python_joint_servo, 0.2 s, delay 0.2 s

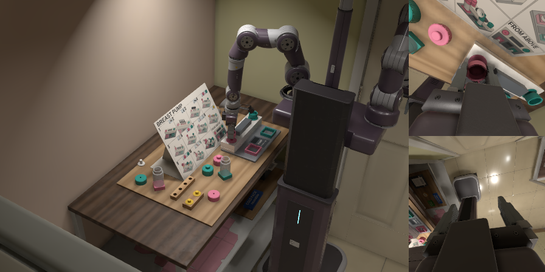R joints 3 3 18 138 0 22 -3, 287 -199 1140, 0 0 -100, 0 -100 0, 94. L joints 115 21 57 98 5 4 -7, -55 437 963, 0 0 -100, 92 40 1, 44. Torso joints 885. Base. Camera -1659 -435 2250, 69 44 -58, 54 -84 0
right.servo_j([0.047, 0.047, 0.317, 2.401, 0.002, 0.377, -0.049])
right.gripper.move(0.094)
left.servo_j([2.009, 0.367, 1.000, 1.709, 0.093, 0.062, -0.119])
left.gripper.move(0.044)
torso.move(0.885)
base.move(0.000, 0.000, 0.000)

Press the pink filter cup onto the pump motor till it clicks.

right.servo_j([0.047, 0.065, 0.290, 2.417, 0.002, 0.370, -0.049])
left.servo_j([2.000, 0.358, 1.094, 1.626, 0.097, 0.061, -0.113])
left.gripper.move(0.034)
